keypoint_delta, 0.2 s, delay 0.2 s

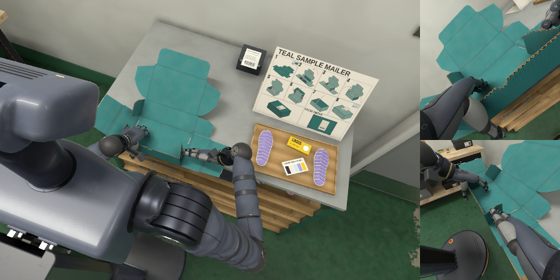R 37 974 366, -44 76 -48, -46 28 85, 30, tips 55 104 75, 28 145 95, 4 153 102, -17 145 98, -39 120 89. L -191 1022 492, 1 100 5, -41 5 -91, 96, tips 16 8 123, 21 -106 124, 4 -107 125, -13 -107 121, -28 -104 102. Base. Camera 1856, 8 88 46, 100 -10 0

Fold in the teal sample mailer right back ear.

R603498520470488508474479502t500500500i499499501m500501500r500500500l499502497 L500510503501494500492505480t500500500i500500501m500508502r500499500l500500500 B500500500
